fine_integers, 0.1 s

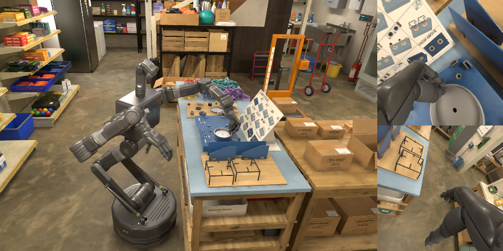R 392 -402 242, 0 0 -100, 99 17 0, 96, tips 15 -12 123, 21 106 124, 4 106 125, -13 107 122, -28 104 102. L 581 209 86, -22 -13 -97, -84 -47 26, 0, tips 16 -42 124, 21 -53 126, 4 -53 124, -12 -48 121, -28 -50 109. Base. Camera 919 -1264 962, -35 80 -49, 91 42 3
39222,-40247,24166,-20250,-23997,-39,9600,1497,-1203,12307,2111,10565,12424,395,10633,12532,-1254,10668,12163,-2815,10435,10223,58133,20852,8632,25075,-14695,-1884,0,1564,-4216,12394,2132,-5296,12594,431,-5298,12435,-1209,-4782,12140,-2793,-5016,10934,0,0,0

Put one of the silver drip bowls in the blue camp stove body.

39220,-40265,24163,-20250,-23998,-44,9600,1492,-1200,12307,2113,10562,12425,393,10631,12533,-1256,10666,12164,-2816,10434,10224,57658,21255,8625,25054,-14695,-1815,36,1857,-7528,10590,1857,-2818,11298,508,-4528,11994,-1158,-4517,12009,-2786,-5013,10935,-1,-10,0
